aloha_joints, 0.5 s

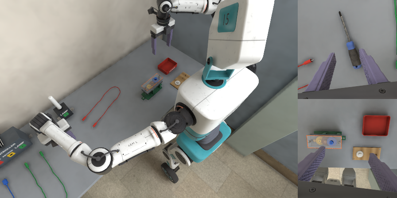R joints 124 15 -98 77 -59 98 62, 460 -52 320, 0 0 -100, 0 -100 0, 100. L joints 106 84 -102 66 -89 93 -14, 385 657 133, 2 -1 -100, -8 100 -1, 54. Torso joints 385. Base. Camera -112 483 1006, 42 -32 -85, -62 -78 -2
[1.853, 1.461, -1.788, 1.148, -1.554, 1.629, -0.238, 0.42, 2.156, 0.268, -1.714, 1.347, -1.024, 1.715, 1.077, 0.78, 0.385, 0.000, 0.000, 0.000]

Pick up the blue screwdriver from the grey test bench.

[1.821, 1.442, -1.926, 1.089, -1.495, 1.492, -0.087, 0.42, 2.156, 0.268, -1.714, 1.346, -1.024, 1.717, 1.076, 0.78, 0.385, 0.000, 0.000, 0.000]
